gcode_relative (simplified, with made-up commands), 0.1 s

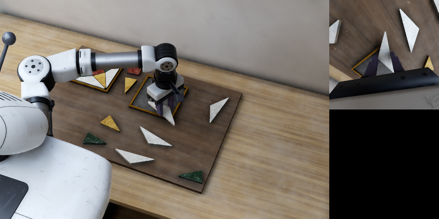R 729 -133 66, 0 0 -100, -88 48 0, 36. Base. Camera -225 -464 1279, 60 21 -77, 34 -94 1

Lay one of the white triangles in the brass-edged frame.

G91 G1 X5.8 Y12.0 Z-1.8 A-0.1 B0.0 C5.4 S25.8
